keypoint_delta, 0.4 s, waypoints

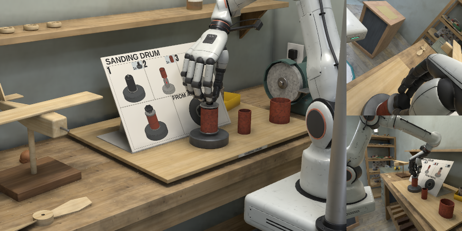R 116 480 1686, -1 100 -2, -53 -2 -85, 35, tips 21 38 177, 30 94 179, 6 95 179, -18 92 173, -39 96 156. Base. Camera 660, 0 31 95, 100 0 0

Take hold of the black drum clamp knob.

R501503500497499481502499520t503525492i499487496m500494497r500499500l500498500 B500500500
